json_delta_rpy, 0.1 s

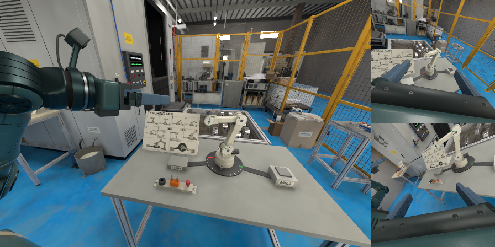R 311 -251 382, 59 73 -35, 60 -68 -41, 110. L 398 206 519, 88 -41 -23, -42 -91 0, 110. Base. Head 16 25. Camera 117 26 589, 87 26 -42, 28 -96 0

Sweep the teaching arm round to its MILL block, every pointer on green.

{"base": {"forward": 9.4, "left": -16.4, "turn_left": 0.7}}
